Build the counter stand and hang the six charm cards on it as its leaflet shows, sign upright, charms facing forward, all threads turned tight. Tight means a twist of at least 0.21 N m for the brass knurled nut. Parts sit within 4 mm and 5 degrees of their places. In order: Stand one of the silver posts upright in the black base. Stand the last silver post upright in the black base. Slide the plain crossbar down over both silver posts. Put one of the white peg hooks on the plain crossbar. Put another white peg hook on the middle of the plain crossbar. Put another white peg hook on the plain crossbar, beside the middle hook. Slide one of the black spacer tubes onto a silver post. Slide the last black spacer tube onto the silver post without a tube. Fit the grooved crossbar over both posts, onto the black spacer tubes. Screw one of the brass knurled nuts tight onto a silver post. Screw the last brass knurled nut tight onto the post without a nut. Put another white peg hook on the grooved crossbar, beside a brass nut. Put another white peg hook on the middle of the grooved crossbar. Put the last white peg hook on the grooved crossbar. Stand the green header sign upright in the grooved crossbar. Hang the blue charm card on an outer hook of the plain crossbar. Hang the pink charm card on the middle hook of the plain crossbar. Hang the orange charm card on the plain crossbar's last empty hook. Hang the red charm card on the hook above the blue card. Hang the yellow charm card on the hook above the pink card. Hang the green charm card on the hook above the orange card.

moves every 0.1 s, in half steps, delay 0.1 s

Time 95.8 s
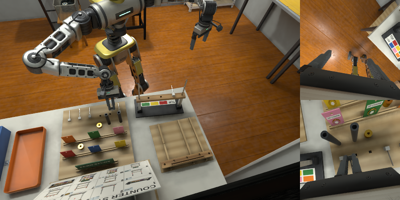C555 R456704380508590458402500481013e382631392 L578661466500600500425500433110e577623537

R577432535
R577432538500502500500
R575434539500504500500
R578438536500504500500
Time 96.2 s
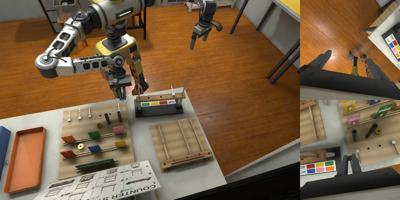C555 R472689387507590458401500483013e399629385 L578661466500600500425500433110e577623537

R584444533500504500500e607474487
R593456523500504500500
R600468513500504500500
R603482497501504499500
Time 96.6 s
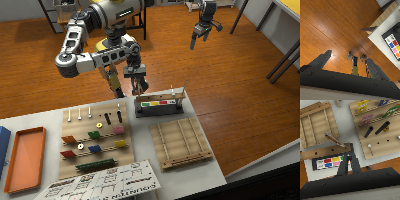C555 R491678393506590458401500486013e422624382 L579661467500600500425500433110e577623537

R606494485
R604504478
R597512475499500499500e576502524
R573514477
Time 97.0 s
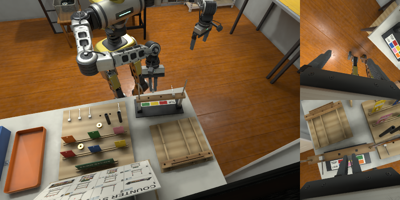C555 R513677390505591458401500488013e442624385 L579661466500600500425500433110e577623537

R546512482
R522508491
hold
hold
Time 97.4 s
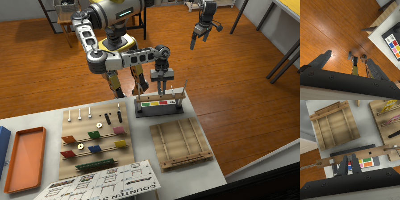C555 R522679388505591458401500488013e451625389 L578661466500600500425500433110e577623537

hold
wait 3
R499504499
R499508499
R500510500
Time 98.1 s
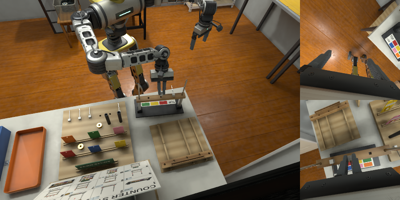C555 R522680387505590458401500488013e450625389 L579661467500600500425500433110e577623537

R500512500501500501500
R499512501
R499512501
R500512500
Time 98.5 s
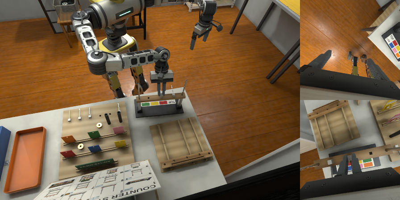C555 R522682388505591458401500488013e450626389 L579661466500600500425500433110e577623537

R500512500
R500512500
R500510500
R500508500
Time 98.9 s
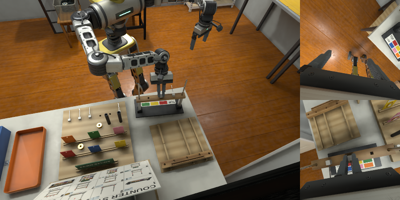C555 R522685387505591458401500488013e451628389 L579661466500600500425500433110e577623537

hold
hold
R500500500500500500500
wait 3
R500500500500500500515
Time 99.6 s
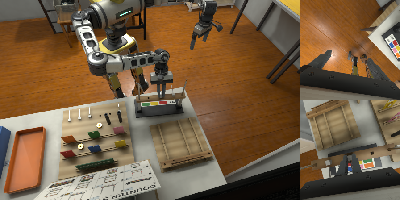C555 R522685388505591458401500488013e451628389 L578661467500600500425500433110e577623537

hold
hold
hold
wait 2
R500488500
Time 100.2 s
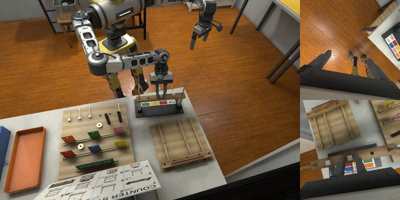C555 R522685387505591458401500488028e451628389 L579661466500600500425500433110e577623537

R497474500
R486466503
R468466508500498500504
R438468517
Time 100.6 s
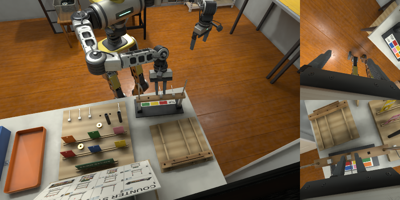C555 R520679388505590458401500488028e449626388 L579661466500600500425500433110e577623537

R415472522500498500500
R401486526500498500500e421492479
R396502524501498501500e414496481
R397526517501496501500e410510488
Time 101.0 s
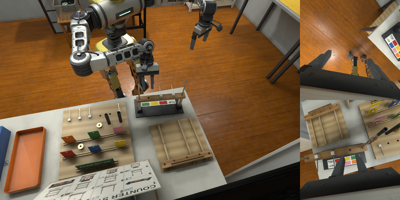C555 R501675393507590458401500486032e436624384 L578661466500600500425500433110e577623537

R400546509e409516493
R409562495501498501500e407526498
R419568482500496500500e407530507
R425572469e407524513
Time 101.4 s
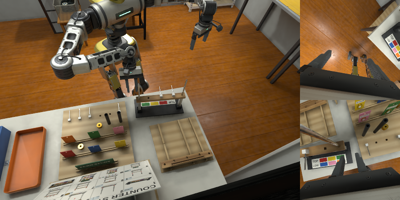C555 R481685394507591459401500483032e416627382 L578661467500600500425500433110e577623537

R430574458500498500500
R438572449501498501500
R447568449501496501500
R463556463
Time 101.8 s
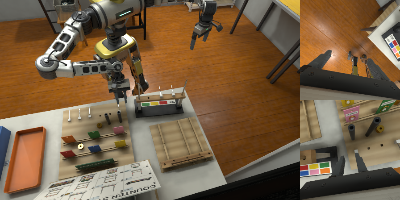C555 R467701384508591459402500481032e397632386 L578661466500600500425500433110e577623537

R481542482
R495522493
hold
R500500500
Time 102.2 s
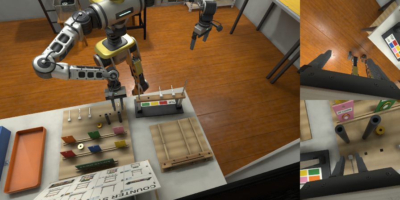C555 R463708380509591459402500480032e392634388 L579661466500600500425500433110e577623537

hold
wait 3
R500514500
R500528500497498500500
R501534501
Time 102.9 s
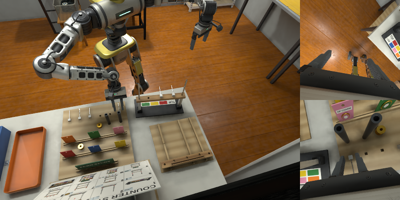C555 R463710380508591459402500480032e392634388 L578661467500600500425500433110e577623537

R501530501
R500520500
hold
hold
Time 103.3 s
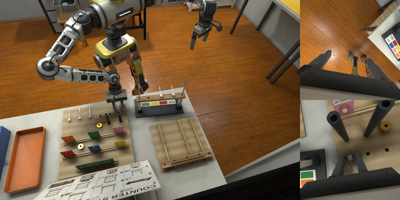C555 R463715381509590458402500479032e394637388 L579661466500600500425500433110e577623537

R500498500500500500468
hold
hold
hold
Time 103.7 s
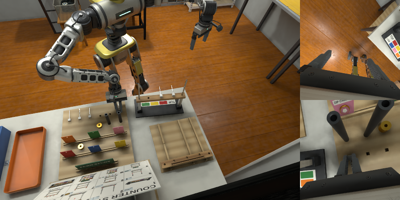C555 R463715381509590458402500479013e394637388 L578661466500600500425500433110e577623537

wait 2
R500486500
R500470500e496482499
R504452504
R510440509500502500500
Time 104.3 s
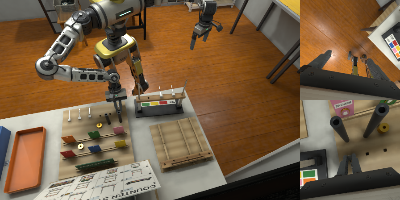C555 R463712381509590458402500479013e393635388 L578661466500600500425500433110e577623537

R528430526
R548424539500504500500
R563426547
R570430548500504500500e595478479
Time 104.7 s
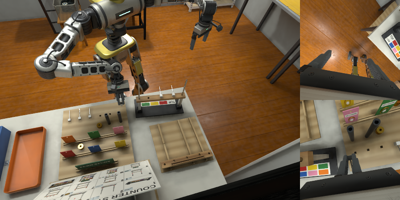C555 R469698386508590458402500481013e398632386 L578661466500600500425500433110e577623537

R577434543500504500500
R584436533500504500500
R586446516500504500500
R586456498500504500500
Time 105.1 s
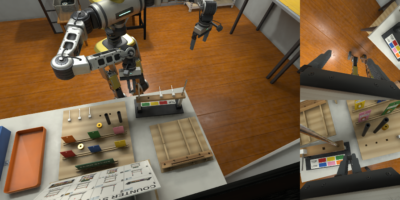C555 R485683395507590458401500484013e419627382 L579661466500600500425500433110e577622537

R578474474500504500500
R565492456500504500500
R543508456e521498503
R525516464
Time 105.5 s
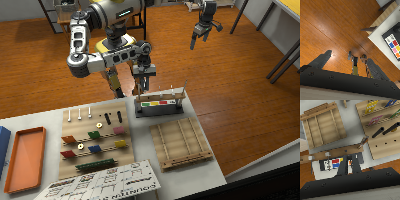C555 R502677390505591458401499487013e434625383 L579661467500600500425500433110e577622537

R510512480499500499500
hold
hold
R500500500
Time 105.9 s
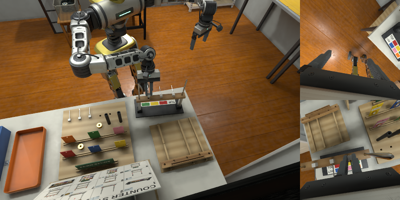C555 R505679385505590457401500488013e435625384 L578661466500600500425500433110e577623537

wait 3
R500502500
R500508500
R497512500
R499512501
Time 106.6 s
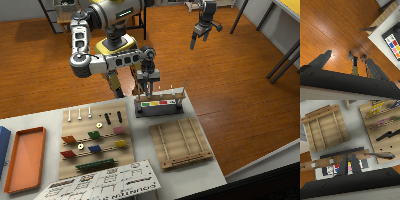C555 R505680385505590457401500488013e435626384 L578661466500600500425500433110e577623537

R500512500
R500512500
R500512500
R500512500
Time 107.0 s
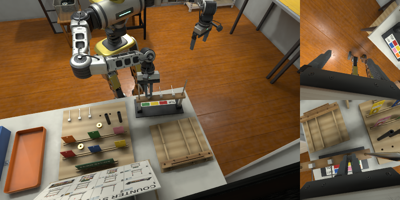C555 R505682385505590457401500488013e435627384 L579661466500600500425500433110e577623537

R500512500
R500510500
R500508500
hold
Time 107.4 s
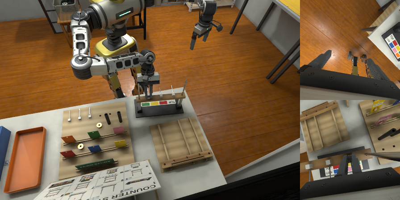C555 R505685385505590457401500488013e435628384 L578661466500600500425500433110e577623537

hold
R500500500
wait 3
R501500499500500500515
hold
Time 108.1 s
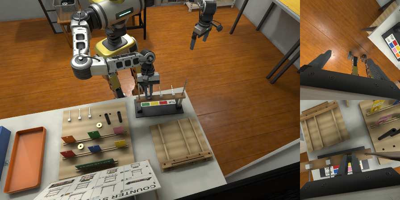C555 R505685386505590457401500488013e435628384 L578661467500600500425500433110e577623537

R500500500
hold
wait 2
R500488500
R500474503
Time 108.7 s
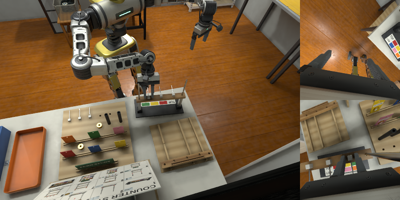C555 R505685385505590457401500488028e435628384 L579661466500600500425500433110e577623537

R499468513500498500500
R497470524500494500512
R487470537500492500500
R472470542500490500500
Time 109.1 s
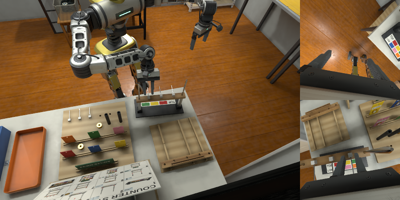C555 R505679388506590458401500486038e435626384 L579661466500600500425500433110e577623537

R450476530500488500500
R433484511500488500500
R416494488501488501500e403492493
R405502470501488501500e380494501
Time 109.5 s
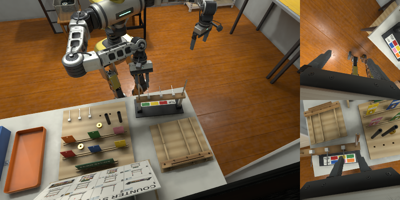C555 R495673394510590458403500477040e427624382 L579661467500600500425500433110e577623537

R403510458500488500500e365502512
R407518450500490500500e369508524
R413524444501490501500
R414528443501490501500
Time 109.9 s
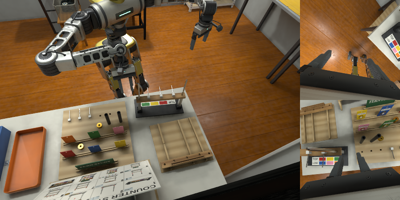C555 R475675386514590459405500469040e399624385 L578661466500600500425500433110e577623537

R415534441500490500500
R421540441500490500500
R431550445500490500500
R443556450500490500500
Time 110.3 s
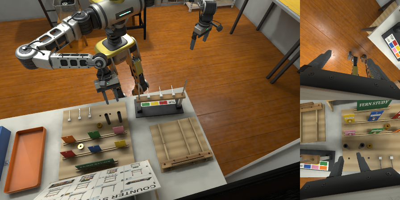C555 R457683374517591461408500462040e376626396 L578661467500600500425500433110e577623537

R464550465499492501500
R486538479499494501500
R497522492500496500500
hold
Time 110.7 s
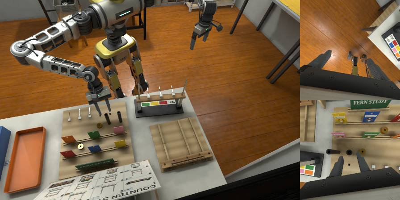C555 R449693366519591462410500456040e370626401 L578661466500600500425500433110e577623537

hold
hold
hold
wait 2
R504510496
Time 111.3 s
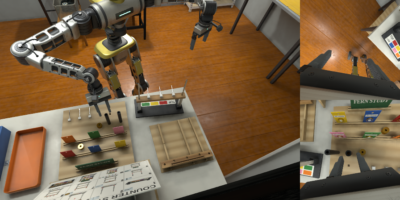C555 R449694366519591462411500455040e370626401 L578661466500600500425500433110e577623537

R505520491
R507530487
R509532487
R508530488
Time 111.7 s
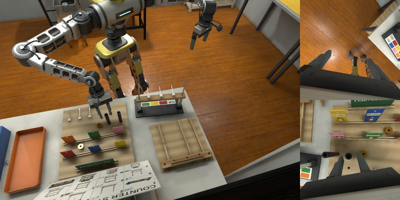C555 R450698363519591462411500455040e372627400 L578661466500600500425500433110e577623537

R505524491
R503512494
hold
R500500500
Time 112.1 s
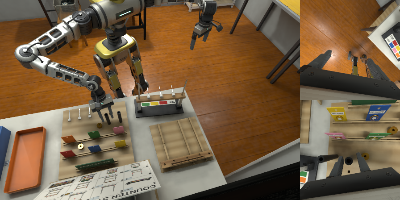C555 R451703362519591462411500455040e374628398 L578661466500600500425500433110e577623537

R500500500500500500460
hold
hold
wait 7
R500486500
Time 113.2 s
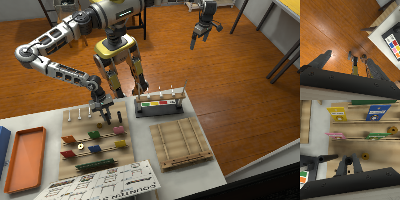C555 R451703362519591462411500455017e374628398 L579661466500600500425500433110e577623537

R500470500
R500456500
R503448500
R513432501500504500500
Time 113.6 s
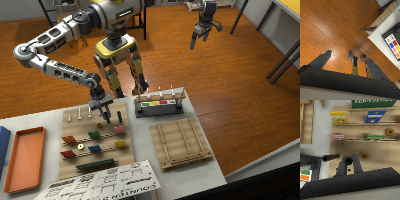C555 R451697362519591462411500455017e373627399 L578661466500600500425500433110e577623537

R526418505500506500500
R541408508500508500500
R553406510501508501500
R570416515501506501500
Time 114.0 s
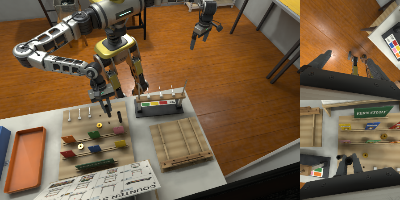C555 R456680363518590461409500459017e375626397 L578661467500600500425500433110e577623537

R584430520500506500500
R593444526
R597450527e600460464
R602456528e604454473
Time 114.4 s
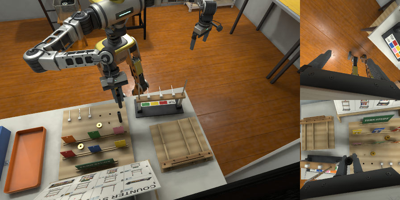C555 R473664367516591461407500462017e393623387 L579661466500600500425500433110e577623537

R602458528e604464481
R602462531
R602460531
R602464531
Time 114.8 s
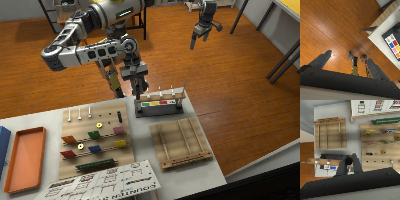C555 R495655373516591461407500463017e416615383 L579661466500600500425500433110e577622537

R603464529
R605464531
R603464532e602468537
R603466532
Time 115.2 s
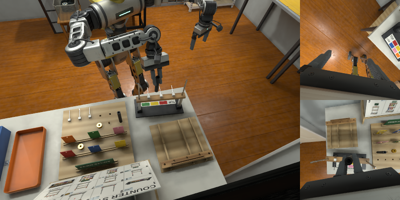C555 R517647380516591461407500463017e439611386 L579661466500600500425500433110e577622537

R603466532
R602468531
R598472530
R576482524
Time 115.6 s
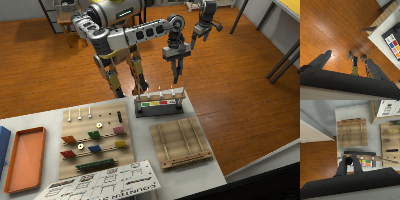C555 R539640387515591461407500463017e461605398 L579661466500600500425500433110e577623537

R552492515
R526498505499500499500
hold
hold
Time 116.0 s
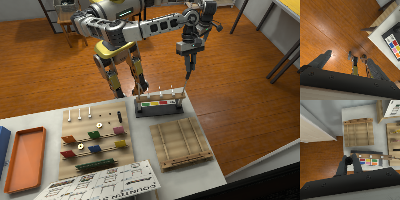C555 R552637390516591461407500463017e473604408 L579661466500600500425500433110e577623537

hold
hold
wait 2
R500508500
R499516501
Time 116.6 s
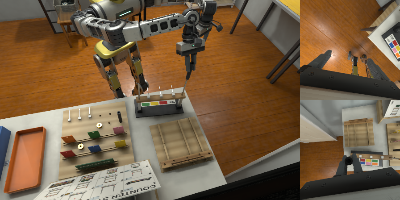C555 R552638390516591461407500463017e473604408 L578661466500600500425500433110e577623537

R499520501
R499522499
R500528497
R500540500
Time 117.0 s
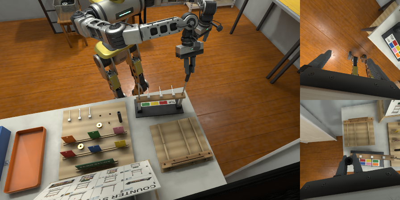C555 R551642390516591461407500463017e472606407 L579661467500600500425500433110e577623537

R501560501e497524489
R500574500e494532486
R500582500e495538487
R500584500e500538492
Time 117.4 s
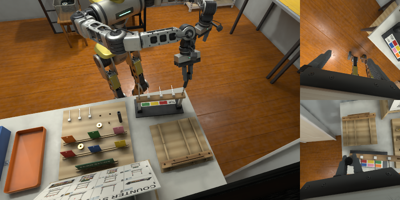C555 R551656390516591461407500463017e472612404 L579661466500600500425500433110e577623537

R500572500
R500558500
R499538501
R499522501
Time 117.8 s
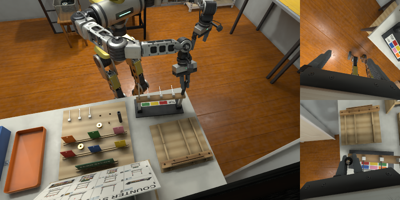C555 R551670390516591461407500463017e471619403 L579661467500600500425500433110e577623537

R500508500
hold
hold
R500502500500500500519
hold
